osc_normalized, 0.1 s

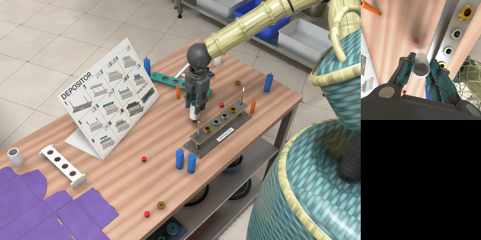R 648 -259 148, 1 1 -100, -100 4 -1, 36. Base. Camera 20 527 1106, 46 -52 -72, -73 -68 2

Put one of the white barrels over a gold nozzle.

[-0.114, 0.018, 0.037, 0.000, 0.000, 0.000, 0.54, 0.000, 0.000, 0.000]
